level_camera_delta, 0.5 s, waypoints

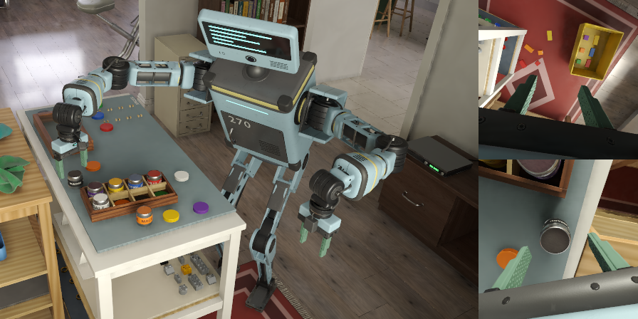R -473 990 1429, -1 100 1, -58 1 -82, 85. L 300 955 1089, 0 100 1, 68 1 -74, 62. Base. Camera 1072, 5 53 84, 100 -9 0

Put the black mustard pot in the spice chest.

R500502499500500500500 L500500500500500500500
